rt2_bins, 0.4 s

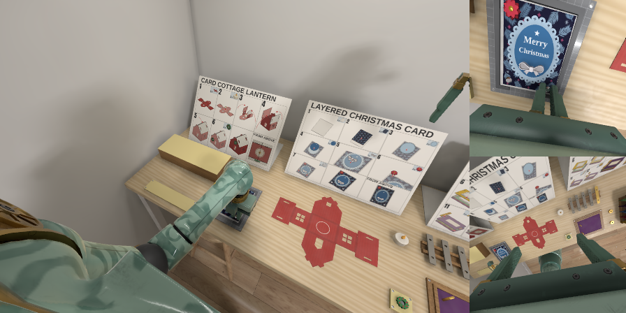R 604 -215 418, 0 0 -100, -17 -99 0, 110. L 409 197 25, -1 1 -100, 0 -100 -1, 11. Base. Head 29 46. Camera 106 39 659, 61 33 -72, 48 -88 0

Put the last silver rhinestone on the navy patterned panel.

0 128 128 128 128 128 128 0 127 128 123 128 128 128 237 128 128 128 128 128
